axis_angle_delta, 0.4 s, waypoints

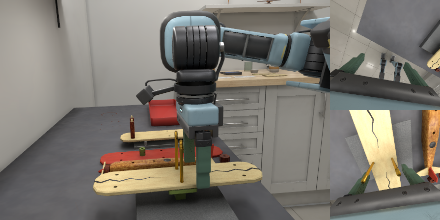R 509 -133 82, 0 0 -100, -25 -97 0, 90. L 445 169 202, 0 0 -100, 0 -100 0, 110. Base. Camera 713 254 288, -35 -91 -22, -93 36 -3

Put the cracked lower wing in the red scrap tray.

right position: 0.0 0.0 -0.8; rotation: 0.32 -0.89 0.34 0.3
left position: 0.0 0.0 0.0
base: 0.0 0.0 0.0
